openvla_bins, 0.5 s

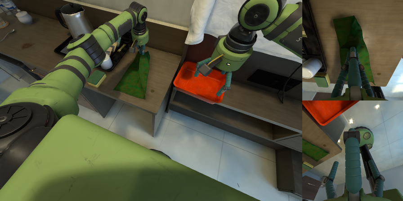R 215 -69 444, 0 49 87, 92 35 -19, 102. L -53 -285 733, 1 34 94, 100 -8 2, 4. Camera 587, 0 -49 -87

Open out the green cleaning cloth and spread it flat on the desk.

128 128 128 128 128 128 255 208 142 145 154 153 179 0
